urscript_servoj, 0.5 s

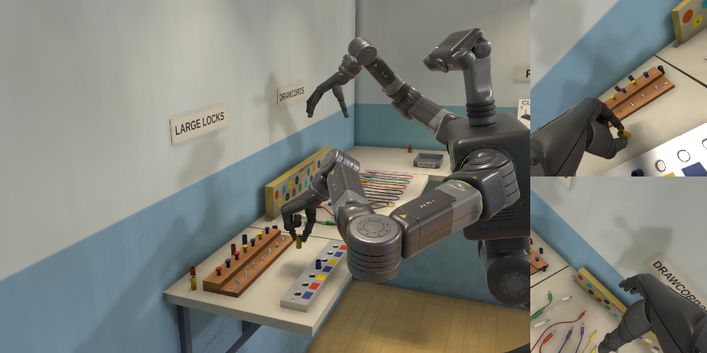R joints 118 60 -64 106 -96 102 -137, 479 -293 324, 0 0 -100, 100 0 0, 96, tips 15 -12 123, 21 106 124, 4 106 125, -13 107 122, -28 104 102. L joints 83 50 -68 127 51 -88 64, 483 159 87, 3 1 -100, -99 11 -3, 2, tips 15 -33 124, 17 -56 126, 6 -44 64, -10 -41 57, -22 -41 51. Torso joints 178. Base. Camera 224 1294 583, 28 -92 -28, -96 -28 -4
servoj([2.0611, 1.0419, -1.1092, 1.8507, -1.6827, 1.7821, -2.3829]) # right
rq_move(0) # right
set_thumb([0.015, -0.012, 0.123]) # right
set_index([0.021, 0.106, 0.124]) # right
set_middle([0.004, 0.106, 0.125]) # right
set_ring([-0.013, 0.107, 0.122]) # right
set_little([-0.028, 0.104, 0.102]) # right
servoj([1.4409, 0.8727, -1.1783, 2.2163, 0.8909, -1.5374, 1.1178]) # left
rq_move(250) # left
set_thumb([0.015, -0.033, 0.124]) # left
set_index([0.017, -0.056, 0.126]) # left
set_middle([0.006, -0.044, 0.064]) # left
set_ring([-0.010, -0.041, 0.057]) # left
set_little([-0.022, -0.041, 0.051]) # left
set_torso([0.178])
set_base([0.000, 0.000, 0.0000])

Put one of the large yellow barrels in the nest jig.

servoj([2.0606, 1.0417, -1.1098, 1.8500, -1.6839, 1.7814, -2.3834]) # right
servoj([1.3521, 0.8865, -1.2151, 2.4203, 0.7944, -1.6013, 1.2633]) # left
rq_move(255) # left
set_thumb([0.016, -0.044, 0.121]) # left
set_index([0.018, -0.046, 0.122]) # left
set_middle([0.006, -0.045, 0.063]) # left
set_ring([-0.010, -0.044, 0.055]) # left
set_little([-0.021, -0.041, 0.051]) # left
set_base([0.000, 0.000, 0.0002])
